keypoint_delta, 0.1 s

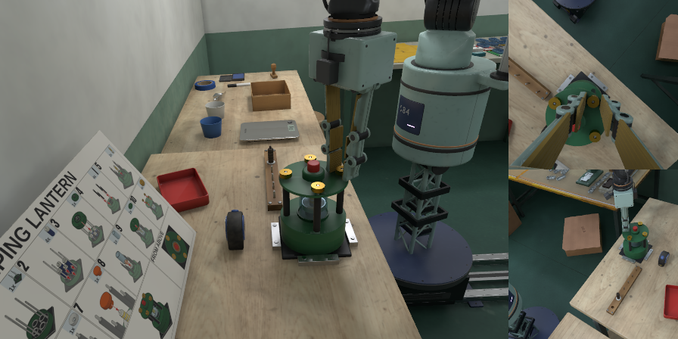R 150 346 616, 0 100 0, 56 0 -83, 31. Base. Camera 525, -3 49 87, 100 6 0

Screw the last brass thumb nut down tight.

R500500500517499474483499526 B500500500
